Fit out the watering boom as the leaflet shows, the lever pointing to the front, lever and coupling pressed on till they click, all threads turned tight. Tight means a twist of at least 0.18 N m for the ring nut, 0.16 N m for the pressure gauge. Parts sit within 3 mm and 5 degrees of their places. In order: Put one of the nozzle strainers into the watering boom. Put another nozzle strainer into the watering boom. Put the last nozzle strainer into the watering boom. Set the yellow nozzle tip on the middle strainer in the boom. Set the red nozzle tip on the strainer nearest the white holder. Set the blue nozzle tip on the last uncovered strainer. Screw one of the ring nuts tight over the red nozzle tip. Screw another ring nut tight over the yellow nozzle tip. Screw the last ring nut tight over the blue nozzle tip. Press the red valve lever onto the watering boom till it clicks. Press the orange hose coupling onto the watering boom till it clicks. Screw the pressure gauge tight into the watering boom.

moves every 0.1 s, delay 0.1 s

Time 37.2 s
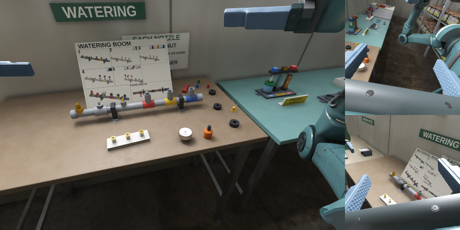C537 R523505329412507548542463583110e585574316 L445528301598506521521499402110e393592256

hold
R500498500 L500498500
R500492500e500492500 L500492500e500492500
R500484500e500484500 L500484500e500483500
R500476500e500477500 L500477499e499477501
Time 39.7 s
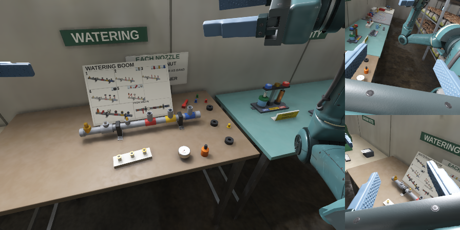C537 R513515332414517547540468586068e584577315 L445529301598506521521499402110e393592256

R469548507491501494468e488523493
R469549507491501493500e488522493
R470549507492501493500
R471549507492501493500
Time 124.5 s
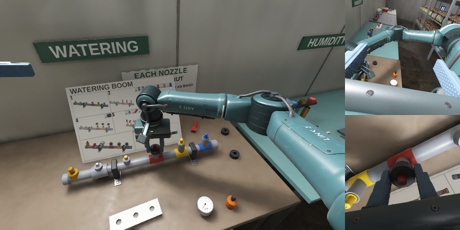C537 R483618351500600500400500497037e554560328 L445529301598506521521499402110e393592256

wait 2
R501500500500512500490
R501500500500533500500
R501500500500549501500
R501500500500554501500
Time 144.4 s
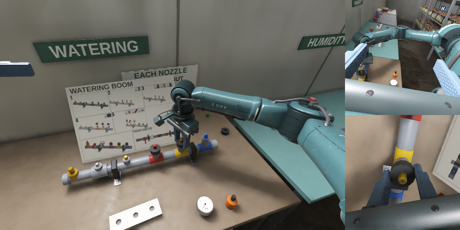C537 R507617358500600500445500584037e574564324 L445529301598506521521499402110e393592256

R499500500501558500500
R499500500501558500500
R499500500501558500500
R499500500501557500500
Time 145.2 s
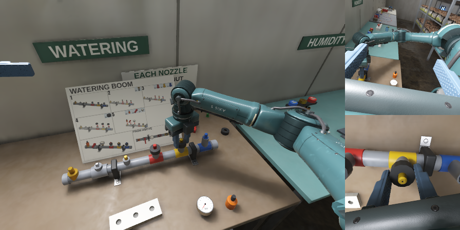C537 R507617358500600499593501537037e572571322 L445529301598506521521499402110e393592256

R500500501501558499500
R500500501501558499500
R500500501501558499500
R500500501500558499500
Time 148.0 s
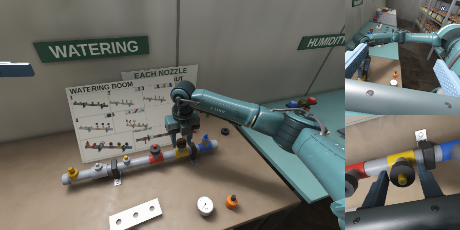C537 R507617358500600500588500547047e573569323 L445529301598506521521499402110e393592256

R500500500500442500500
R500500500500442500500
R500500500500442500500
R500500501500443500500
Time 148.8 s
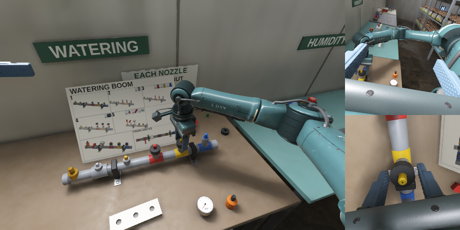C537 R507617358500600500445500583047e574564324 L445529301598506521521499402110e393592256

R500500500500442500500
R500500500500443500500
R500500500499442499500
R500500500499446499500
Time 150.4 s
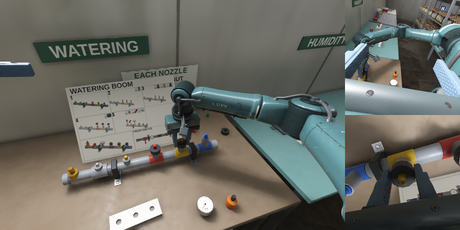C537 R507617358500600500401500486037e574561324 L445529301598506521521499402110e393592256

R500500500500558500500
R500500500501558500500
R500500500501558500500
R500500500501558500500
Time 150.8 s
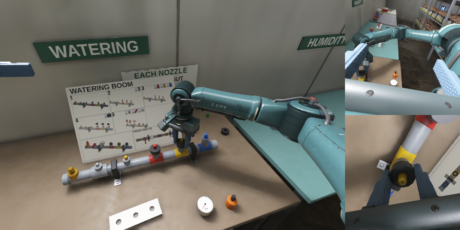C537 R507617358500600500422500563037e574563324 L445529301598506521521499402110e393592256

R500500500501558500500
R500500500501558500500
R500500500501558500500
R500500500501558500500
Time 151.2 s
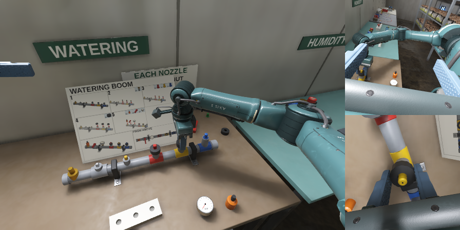C537 R507617358500600499504501600037e573566323 L445529301598506521521499402110e393592256

R500500500501558500500
R500500500501558500500e499510497
R500500500501558500500
R500500500501557499500
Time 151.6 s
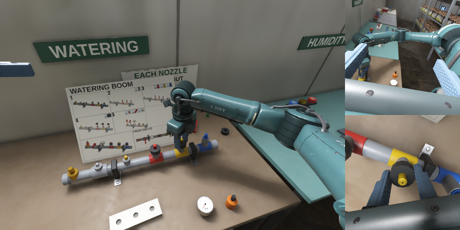C537 R507617358500600499570501571037e573569323 L445529301598506521521499402110e393592256

R500500500501557499500
R500500500501558499500
R500500500501558499500
R500499500500558500500
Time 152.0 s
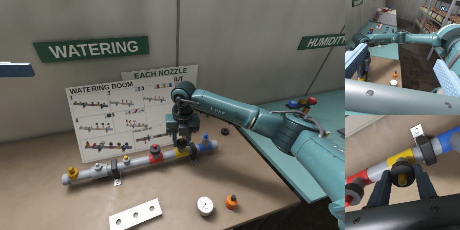C537 R507618358500600500600500496037e572572322 L445529301598506521521499402110e393592256

R500499500500558500500
R499499500500558500500
R499499500500558500500
R499499500500558500500
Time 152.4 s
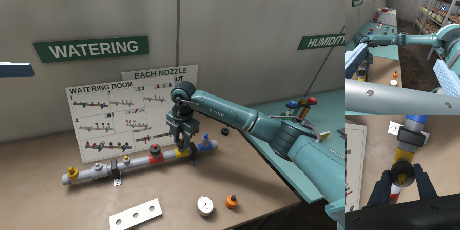C537 R507618358500600500564500423037e571575321 L445529301598506521521499402110e393592256

R499499500500554500500
R499499500500534500500
R499499500500514500500
hold
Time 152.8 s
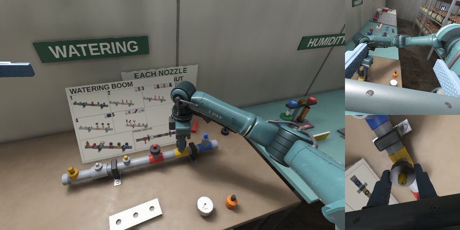C537 R507618358500600500497500400037e570579320 L445529301598506521521499402110e393592256

hold
R499499500500499500510
hold
hold
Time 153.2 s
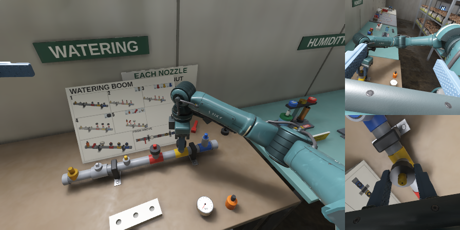C537 R507618358499600500496500400042e569579320 L445529301598506521521499402110e393592256

hold
R501501500500497500500
R501500500500479500500
R500500500500459500500
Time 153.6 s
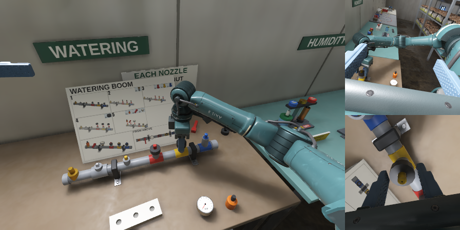C537 R507618358500600500501500400047e570578320 L445529301598506521521499402110e393592256

R500500500500448500500
R501501500500447500500
R501500500500447500500
R500500500500447500500
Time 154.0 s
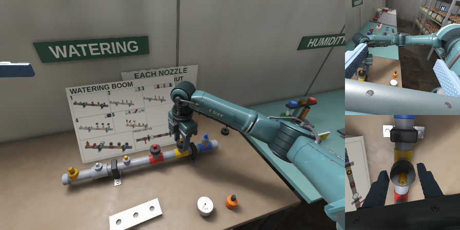C537 R507618358499600500560500420047e571575321 L445529301598506521521499402110e393592256

R500500500500447500500
R500500500500446499500
R500500500500446499500
R500500500499447500500
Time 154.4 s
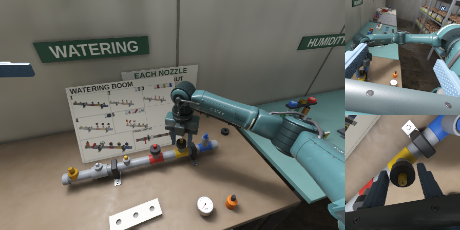C537 R507617358500600500600500495047e572571322 L445529301598506521521499402110e393592256

R501500500499447500500
R501500500500447500500
R500500500500447500500
R499500500499446500500
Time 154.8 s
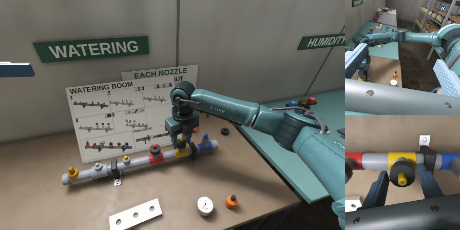C537 R507618358500600500576500565047e573568323 L445529301598506521521499402110e393592256

R500500500499446500500
R500500500500447500500
R500499500500447500500
R500500500499447500500
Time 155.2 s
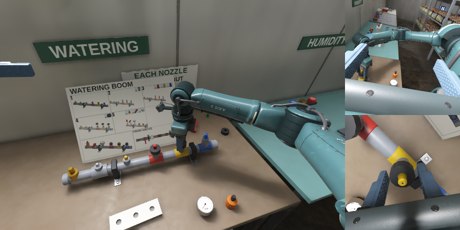C537 R507618358500600500518500598047e573566323 L445529301598506521521499402110e393592256

R500500500499447500500
R500500500500447500500
R500500500500446500500
R501500500499446500500
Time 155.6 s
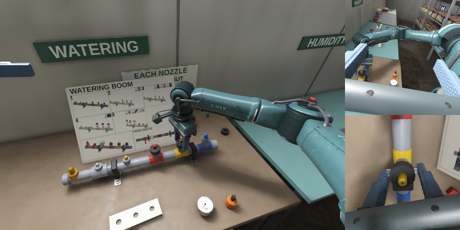C537 R507618358500600500437500578047e574564324 L445529301598506521521499402110e393592256

R500500500499447500500
R500500500500450500500
R500500500500468500500
hold
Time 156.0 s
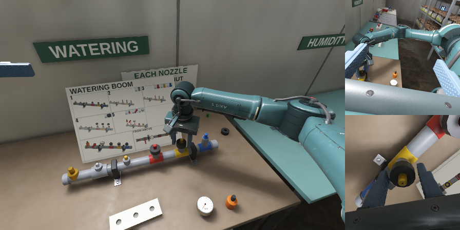C537 R507618358500600500403500522047e574562324 L445529301598506521521499402110e393592256

hold
hold
R500500500500500500482
hold
hold
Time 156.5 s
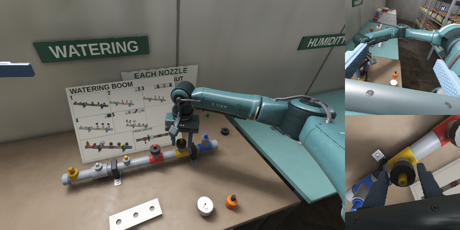C537 R507617358500600500401500512041e574562324 L445529301598506521521499402110e393592256

hold
hold
hold
R500500500500512500500
R500500500500533500500
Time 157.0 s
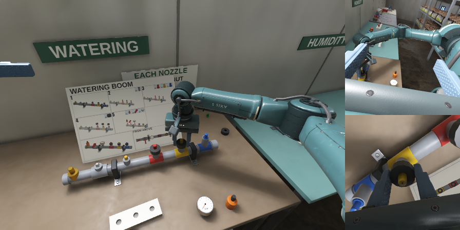C537 R507617358500600500401500513037e574562324 L445529301598506521521499402110e393592256

R500500500500549500500
R500500500500554500500
R500500500500555500500
R500500500501555500500
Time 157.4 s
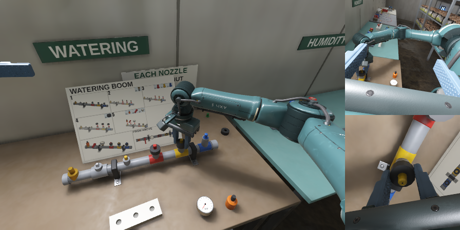C537 R507618358500600500431500573037e574564324 L445529301598506521521499402110e393592256

R500500500501555500500
R500500500501555500500
R500500500501555500500
R500500500501555500500
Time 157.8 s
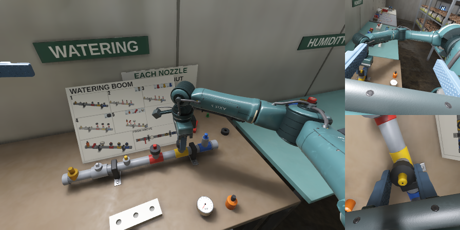C537 R507618358500600499504501600037e573566323 L445529301598506521521499402110e393592256

R500500500501555500500
R500500500501555500500
R500500500501554499500
R500500500501554499500e497509498
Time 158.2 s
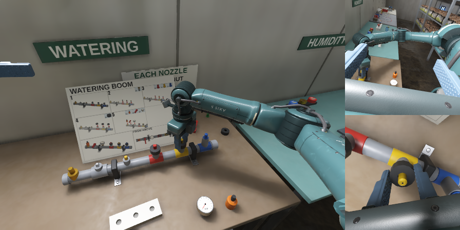C537 R507618358499600499574501567037e573569323 L445529301598506521521499402110e393592256

R500500500501555499500
R500500500501555499500
R500500500501555499500
R500500500501555499500
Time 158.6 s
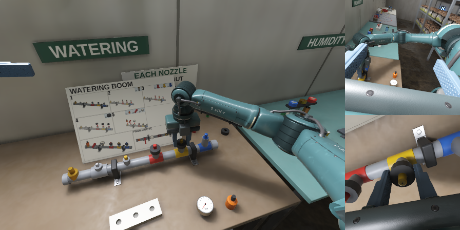C537 R507618358499600499600501505037e573571322 L445529301598506521521499402110e393592256

R500500500500555499500
R500500500500555499500
R500500500500552499500
R500500500500548500500
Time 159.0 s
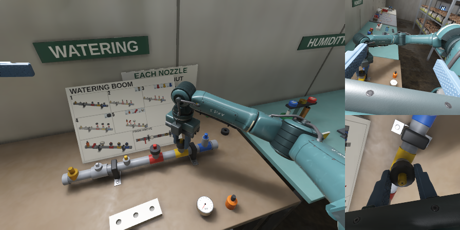C537 R507618358499600500567501426037e571575321 L445529301598506521521499402110e393592256

R500500500500543500500
R500500500500538500500
R500500500500532500500
R500500500500527500500
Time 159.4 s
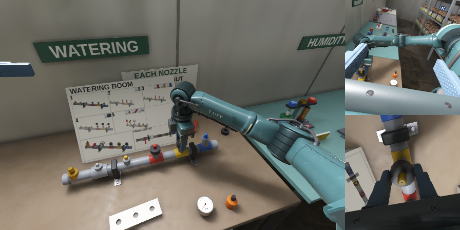C537 R507618358500600500518500402037e570578320 L445529301598506521521499402110e393592256

R500500500500519500500
R500500500
hold
hold
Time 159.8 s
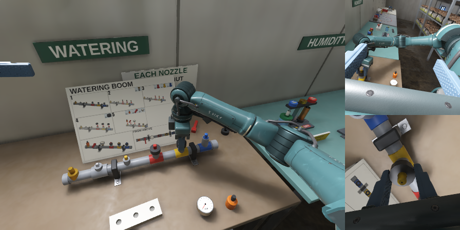C537 R507618358500600500498500400037e570578320 L445529301598506521521499402110e393592256

R501500500500502500510
hold
R500500500
hold
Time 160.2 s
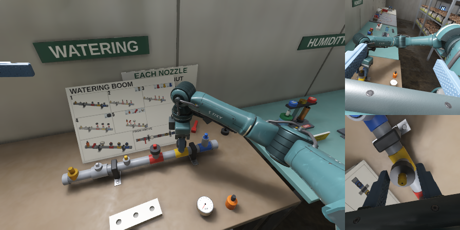C537 R507618358500600500497500400047e570578320 L445529301598506521521499402110e393592256

R499495500
R500485500
R500475500
R500469500e500483507
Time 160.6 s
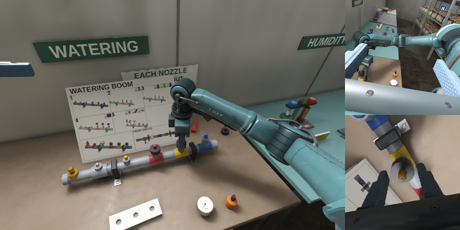C537 R507612358500600500496500400047e570576321 L445529301598506521521499402110e393592256

R500469500e502476509
R500472500e503474509
R500480500e503481506
R500490500
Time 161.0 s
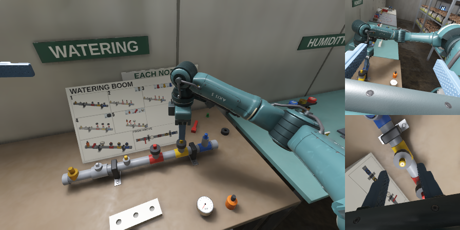C537 R507601358500600500497500400047e571567324 L445529301598506521521500402110e393592256

hold
hold
B500500501
B503500511
B508500528
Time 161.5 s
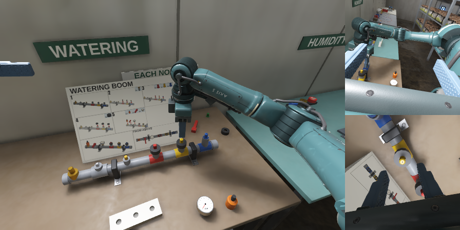C537 R507600358500600500497500400047e571566324 L445528301598506521521499402110e393592256

B513500546
B516500555
B516500556
B513500547
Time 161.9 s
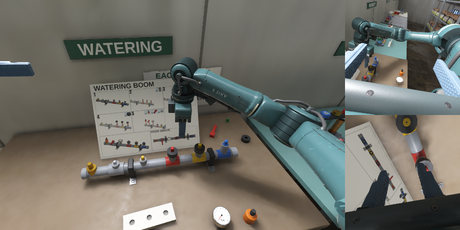C537 R507600358500600500497500400047e571566324 L445528301598506521521499402110e393592256

B508500530
hold
hold
hold
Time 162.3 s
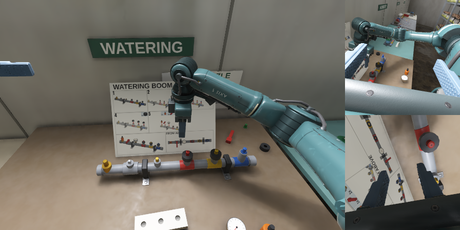C537 R507600358500600500497500400047e571566324 L445528301598506521521499402110e393592256

hold
hold
hold
hold
R508494501500491500511e508489501
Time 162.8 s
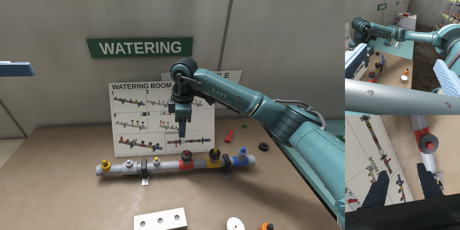C537 R507600358500600500497500400047e571566324 L445528301598506521521499402110e393592256

R517489503500482500500e520477500
R529492506500474500500e528478496
R538500506500468500500e532487491
R547507508499462500500
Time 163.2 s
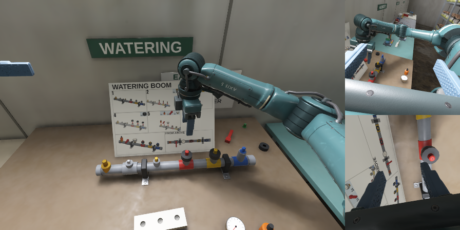C537 R516597359500600500525500403058e581559323 L445528301598506521521499402110e393592256

R552511509499457499500
R555514509500454499500
R555515509500453500500
R554517509499453500500
